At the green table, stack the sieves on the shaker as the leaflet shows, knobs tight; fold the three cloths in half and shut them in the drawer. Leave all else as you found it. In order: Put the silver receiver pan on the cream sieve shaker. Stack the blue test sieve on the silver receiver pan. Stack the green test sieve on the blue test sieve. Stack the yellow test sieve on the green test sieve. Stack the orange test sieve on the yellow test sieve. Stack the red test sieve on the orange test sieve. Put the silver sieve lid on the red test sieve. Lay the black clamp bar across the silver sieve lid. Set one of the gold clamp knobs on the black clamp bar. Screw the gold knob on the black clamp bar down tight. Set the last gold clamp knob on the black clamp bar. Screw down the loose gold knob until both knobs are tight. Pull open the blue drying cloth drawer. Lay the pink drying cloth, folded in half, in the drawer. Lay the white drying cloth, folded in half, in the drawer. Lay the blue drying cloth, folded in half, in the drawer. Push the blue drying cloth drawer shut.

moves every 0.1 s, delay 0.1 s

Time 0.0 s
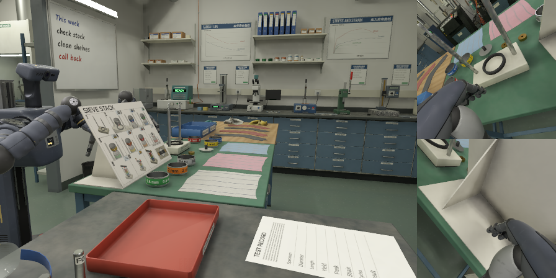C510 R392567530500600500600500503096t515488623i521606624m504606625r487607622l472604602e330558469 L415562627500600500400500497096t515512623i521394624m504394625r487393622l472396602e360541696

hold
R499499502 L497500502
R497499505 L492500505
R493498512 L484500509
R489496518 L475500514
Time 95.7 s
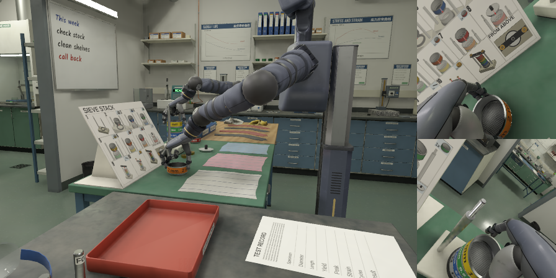C510 R456543612500600500404500527096t515490623i524602626m507603625r490540562l478540557e540502660 L469574515501600500596500473070t516494625i524409626m506409625r490460560l479460555e533500443

Rr500500502 Lt501474498i499513501m500513499r500499497l500500498
Rr500500502l500499501 Lt501477498i499511500m500512499l500499498
Rt500502501m500499500r500500502 Lt501479499i499510501m500511499
R500497500i500499500l501499501 Lr499499499l500499499
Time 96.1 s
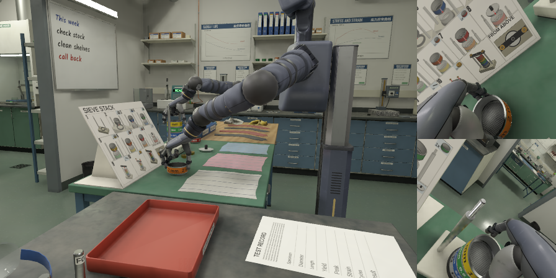C510 R456543613500600500404500527096t515490624i524603625m507603625r490540565l478540559e540502660 L469574515500600500596500473071t515495625i524409626m506409625r490459557l479460552e533500443

R500494500 Ll500499499
R501489500 Lt501474498i499512500m500513499r500499499
R501484500 Lt501470497i499515500m500515498r500499499
R502480500 Lt501468496i499516500m500516498r500498499
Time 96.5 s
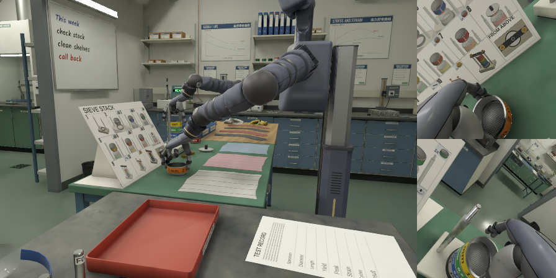C510 R456540612500600500404500527095t515492624i524602625m507603625r490540566l479539560e540500660 L469574515500600500596500473071t515495625i524409626m506409625r490458556l478459551e533500442

R506479499500500499500
R516483496 Lt502468496i498515500
R526488493 Lt502469496
R534494491e509504511
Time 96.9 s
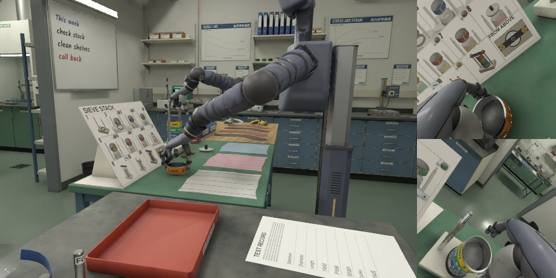C510 R461532611500600500404500527095t515492624i524602625m507603625r490540566l479539560e540496662 L469574515500600500596500473070t515495625i524409626m506409625r490457556l478459551e533500442

R539499490e510508510 Lt502470497i499514500m500515498
R541500489
R540501491 Lt502472497i499513500m500514498
R535502498 L500498501
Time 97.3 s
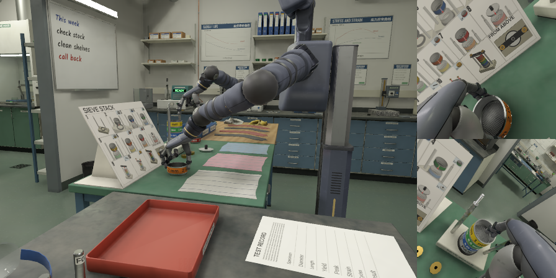C510 R478531607500600500404500527095t515492624i524602625m507603625r490540566l479539560e544499667 L469574515500600500596500473071t515495625i524409626m506409625r490457556l478459551e533499443

R530504507 L500495501
R523506518 L500490500m500514499
R516508527 L501485500
R511509535 L501481501
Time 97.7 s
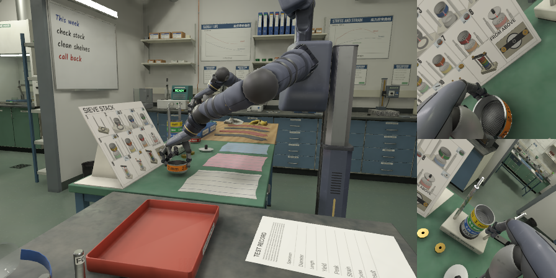C510 R490533611500600500404500527095t515492624i524602625m507602625r490540566l479539560e551500674 L469571515500600500596500473071t515495625i524409626m506409625r490457556l478459551e533499442

R508509539 L501478501499499500500
R507509541 L500474503t501473497
R507510541 L502474508500500500500
R506510540 L504476516t501474498i498512500m500513499
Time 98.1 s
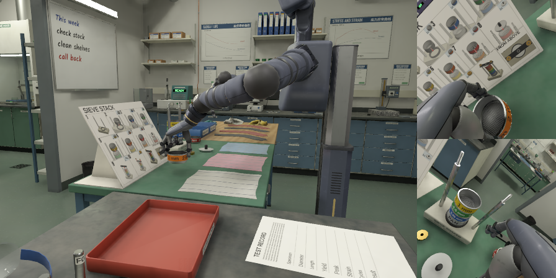C510 R494537629500600500404500527095t515492624i524602625m507602625r490540566l479539560e565499685 L469561516500600500597500474071t515495625i524409626m506409625r490457556l478459551e533496441

R503510539 L505480524
R498512539 L506484531e481504515
R492514537 L506488535e477505520
R486515535 L507489537t501472497i499513500m500514498
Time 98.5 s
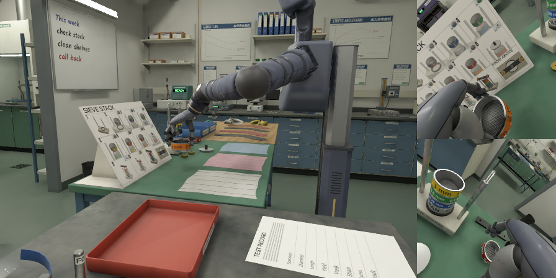C510 R494542646500600500404500526095t515492624i524602625m507602625r490540566l479539560e579498692 L472552528500600500597500474071t515495625i524409626m506409625r490457556l478459551e528496445

R482517533 L508490537
R480517532 L507489536
R479517531 L507489536
R480519529 L508488537
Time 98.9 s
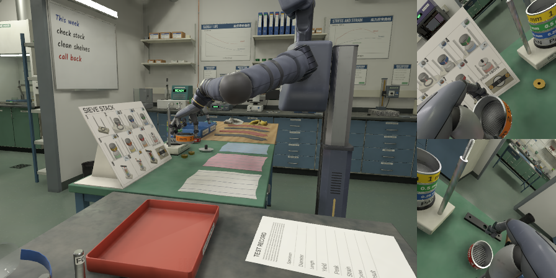C510 R486549661501600500404501526095t515492624i524602625m507602625r490540566l479539560e581498693 L475548544500600500597500474071t515495625i524409626m506409625r490457556l478459551e518500456

R482522525 L508488537
R487526518 L507489536e480502534
R492529511 L507489536e481500535
R497529506 L508489536e484502537
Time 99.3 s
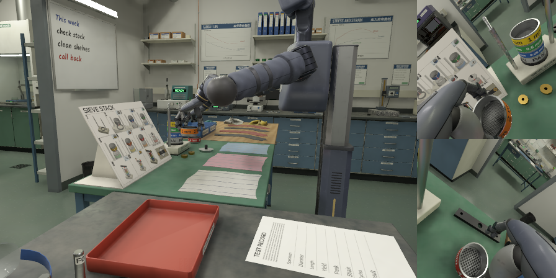C510 R479560671501600500404501526095t515492624i524602625m507602625r490540566l479539560e579501691 L479543560500600500597500474071t515495625i524409626m506409625r490457556l478459551e508503471

R500527501 L508489536e486501538
R501522500 L508489536t501473497e487498538
R500517500 L508488537
R500511500 L508488537
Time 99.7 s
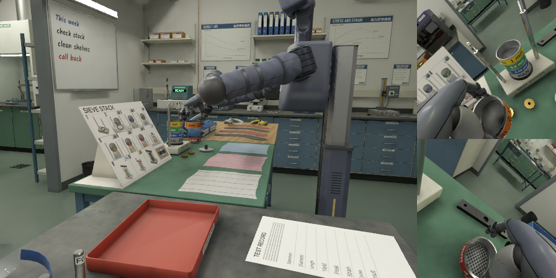C510 R479571672501600500404501526095t515492624i524602625m507602625r490540566l479539560e578506689 L482538577500600500597500474071t515495625i524409626m506409625r490457556l478459551e502503488

R500506499 L508489536
R500502500 L507489535t501475498i499512500m500513499
L506489535t500476498i499511500m500512499
R501500500 L501490532e498491533
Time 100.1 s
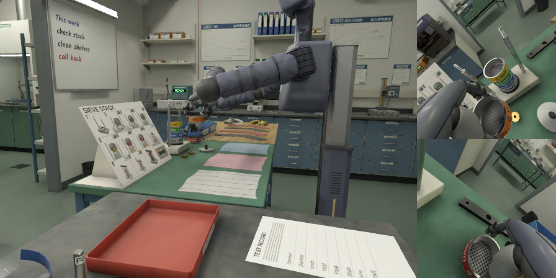C510 R478574672500600500404501526095t515492624i524602625m507602625r490540566l479539560e577507688 L486533593500600499597499474071t515495625i524409626m506409625r490457556l478459551e499502506

L494493528t500477498
L485495523m500511499
L478497518
L470499513t501478499i499510501
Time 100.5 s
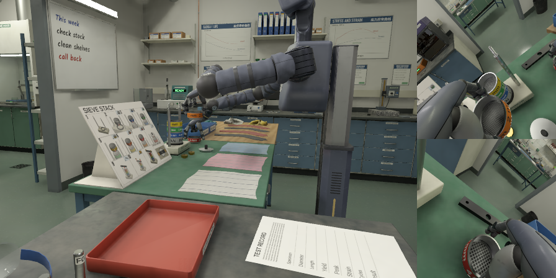C510 R479574672500600500404500527095t515492624i524602625m507602625r490540566l479539560e578507688 L481530605501600499597499474071t515495624i524409626m506409625r490457556l478459551e499498518

L465500510t501479499
L466501509
L469502508t501476498i499511500e500493508
L474503507501500501500t501472498i499513500m500514499
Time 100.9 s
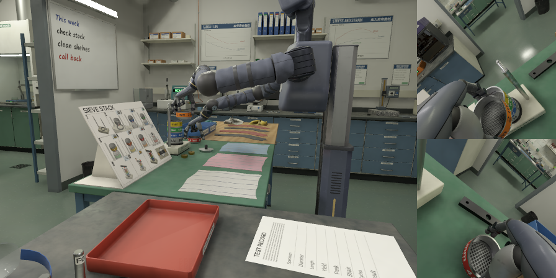C510 R479574672500600500404500527095t515492624i524602625m507602625r490540566l479539560e578507688 L467531610501600499597499474071t515495624i524409626m506409625r490457556l478459551e499496523

L478503505t501471497
L482503504t501470496i499515499m500516498
L487502503
L492501502t501471497
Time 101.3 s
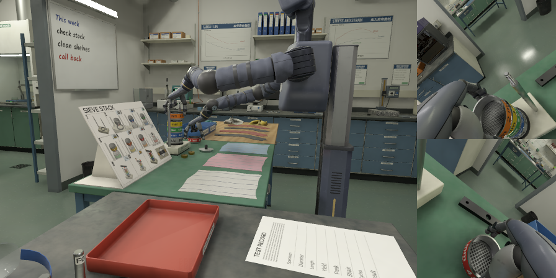C510 R479574672500600500404500527095t515492624i524602625m507602625r490540566l479539560e578507688 L457532612500600500597500474070t515495624i524410626m506409625r490457556l478459551e499495527

L495500501t501472497i499514500m500515498
Lt501475498i499512500m501513498
L500500500t501478499i499510501m501511499
Lt501480499i499509500m500510499
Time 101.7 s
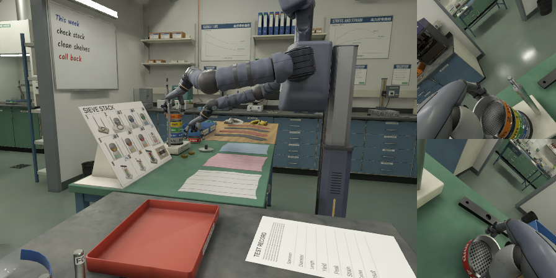C510 R479574672500600500404500527095t515492624i524602625m507602625r490540566l479539560e577507688 L455533613500600500597500474071t515495624i524410625m506409625r490457556l478459551e499495528

Lt501481499
Lt501479499
Lm500511499
L501501499
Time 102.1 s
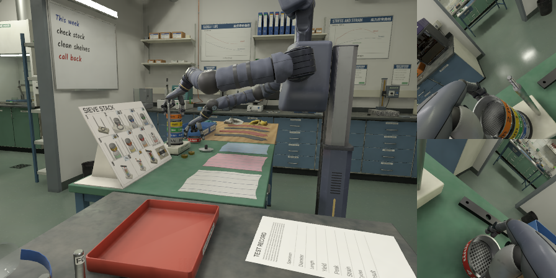C510 R479574672500600500404500527095t515492624i524602625m507602625r490540566l479539560e577507688 L456533613500600500597500474071t515496624i524410625m506409625r490457556l478459551e500495528

L501502499
L501502500
L501503500
L501503500
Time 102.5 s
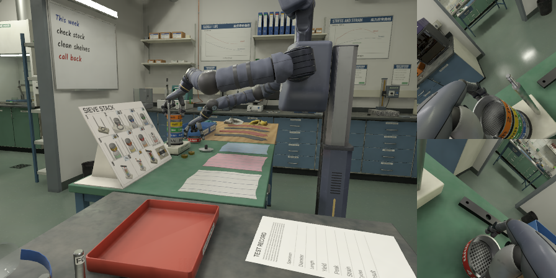C510 R479574672500600500404500527095t515492624i524602625m507602625r490540566l479539560e577507688 L456534613500600500597500474071t515496624i524410625m506409625r490457556l478459551e500495528

L500503499
L500503499
L500504500
L500503500
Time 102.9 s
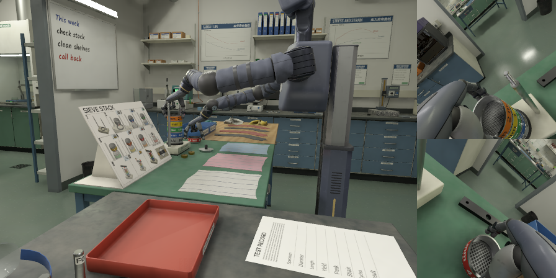C510 R479574672500600500404500527095t515492624i524602625m507602625r490540566l479539560e577507688 L456536613500600500597500474071t515496624i524410625m506409625r490457556l478459551e500496528

L500502500
L500503500
hold
L500500500
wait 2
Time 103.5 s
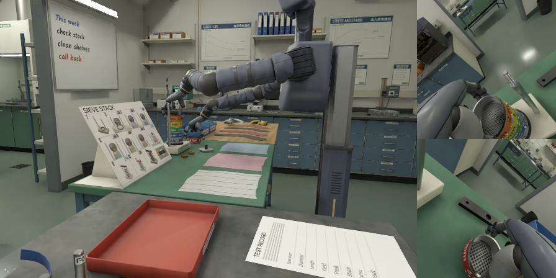C510 R479574672500600500404500527095t515492624i524602625m507602625r490540566l479539560e577507688 L456536613500600500597500474071t515496624i524410625m506409625r490457556l478459551e500496528

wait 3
Lt502480499i498509500m500510499
Rt500509500i500490500m500491500 Lt501490500i499504500m500505500
Rt500512500i500488500m500488500 Lt500501500i501500500m500499500
Rt500511500i500489500m500488500 Lt499502500i501499500m500498500
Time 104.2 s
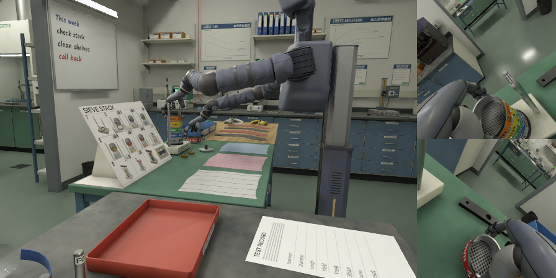C510 R479574672500600500404500527091t515494625i524599626m507600625r490540566l479539560e577507688 L456536613500600500597500474071t516496624i524409625m506409625r490457556l478459551e500496528

Rt500499500i500501500m500499500 Lt499503500i500497500m500497500
Rt501509501i500496501m500496500r500500499l500500499 Lt500503500i500496500m500496500
Rt501525500i499489501m500490499r500500497l500500497 Lt500508500i500492500m500492500r500502502l500501501
Rt502538495i499481499m499481497 Lt500510500i500490500m500491500r500501503l500501503
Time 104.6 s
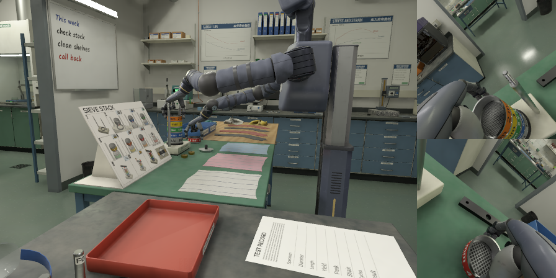C510 R479574672500600500404500527075t515502625i524591626m507592625r490540566l479539560e577507688 L456536613500600500597500474078t515500624i524406625m506406625r490457556l478459551e500497528

Ri499482499r500500497l501500497 Li499493500r500502507l501503504
Ri499482499r500500497l501501497 Lr500500505l501501505
Lr500501502
Rr500500497l500500498 Lr500500502l500500503
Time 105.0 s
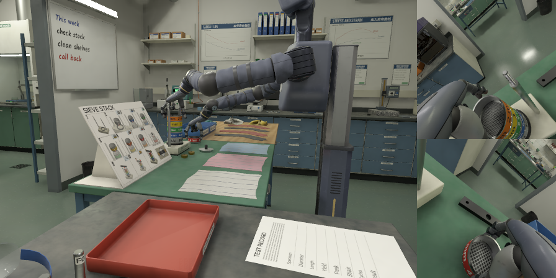C510 R479574672500600500404501527070t515505625i524589626m506591625r490540562l479539556e577507688 L456536613500600500597500474096t515509624i524396625m506397625r490459562l479461555e500497528

Rt501533495r500501497l500500498 Lr500500502
Lr500500502l500500502
Rt501531496i499484499m500483498r500501498l500501498 Lr500500502
Rt501529497i499486499m500485498r500501498
